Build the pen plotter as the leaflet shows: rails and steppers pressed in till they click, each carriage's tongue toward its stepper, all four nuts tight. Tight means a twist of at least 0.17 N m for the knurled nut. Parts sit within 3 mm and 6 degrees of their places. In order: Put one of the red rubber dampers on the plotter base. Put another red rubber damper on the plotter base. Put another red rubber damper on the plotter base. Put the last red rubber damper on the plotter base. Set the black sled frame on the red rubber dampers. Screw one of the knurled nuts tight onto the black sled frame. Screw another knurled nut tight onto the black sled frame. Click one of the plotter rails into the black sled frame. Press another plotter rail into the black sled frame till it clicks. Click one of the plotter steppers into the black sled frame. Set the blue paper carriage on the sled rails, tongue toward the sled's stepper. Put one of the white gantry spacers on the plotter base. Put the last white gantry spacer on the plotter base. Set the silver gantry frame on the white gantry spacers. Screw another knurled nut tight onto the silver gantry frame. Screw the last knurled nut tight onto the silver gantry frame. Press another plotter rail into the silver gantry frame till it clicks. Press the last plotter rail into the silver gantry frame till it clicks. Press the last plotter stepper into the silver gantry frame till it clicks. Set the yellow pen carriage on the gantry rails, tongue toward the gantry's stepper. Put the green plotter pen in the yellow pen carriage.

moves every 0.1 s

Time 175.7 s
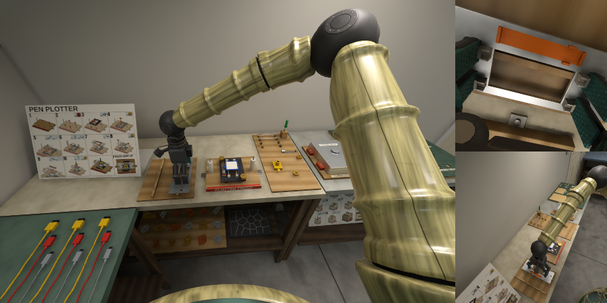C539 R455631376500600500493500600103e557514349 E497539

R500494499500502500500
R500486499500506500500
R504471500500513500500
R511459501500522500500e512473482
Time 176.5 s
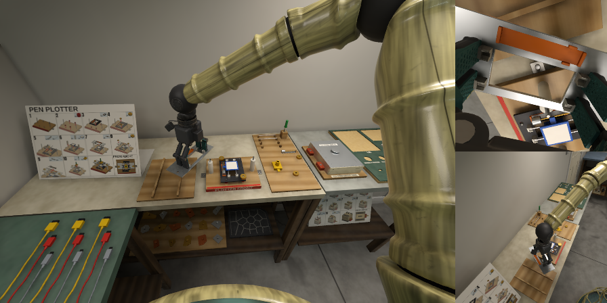C539 R470609378499600501556500583103e568495334 E497539

R545493504499537499500e521479477
R539499504500533499500e514483481
R542501505500531499500e516485481
R548502505500529500500e521486481
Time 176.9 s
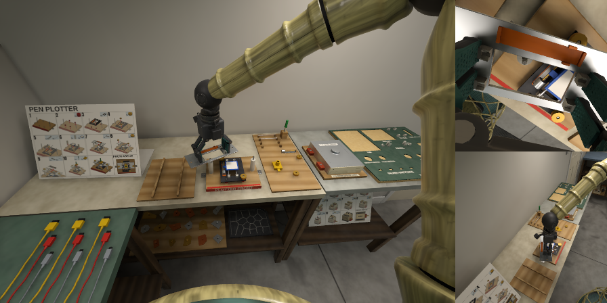C539 R487608379500600500587500548103e576487325 E497539

R545504504500527500500e519489484
R535505504500523499500
R520506502500515499500
R509505501500509499500
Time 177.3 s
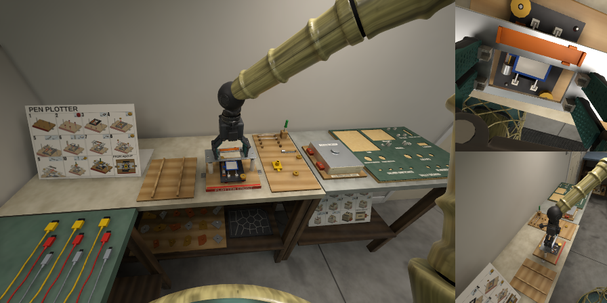C539 R505610381499600500599501511103e583484320 E497539

R504504500500504499500
hold
hold
hold
